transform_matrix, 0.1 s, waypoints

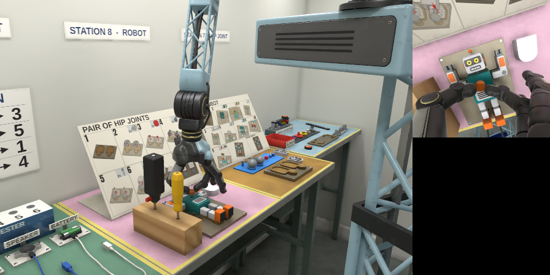R 509 218 66, 8 -4 -100, 7 -100 4, 14, tips 0 -21 159, 30 95 176, 0 16 161, -30 96 176. Camera -384 599 510, 87 -42 -27, -43 -90 1
matrix: 0.994 0.071 0.082 0.509 0.074 -0.996 -0.039 0.218 0.079 0.045 -0.996 0.066; gripper: 0.014; thumb: 0.000 -0.021 0.159; index: 0.030 0.095 0.176; middle: 0.000 0.016 0.161; ring: -0.030 0.096 0.176

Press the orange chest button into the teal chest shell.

matrix: 0.995 0.069 0.069 0.508 0.071 -0.997 -0.027 0.217 0.067 0.031 -0.997 0.063; gripper: 0.001; thumb: 0.000 -0.015 0.156; middle: 0.000 0.007 0.156; ring: -0.030 0.095 0.176
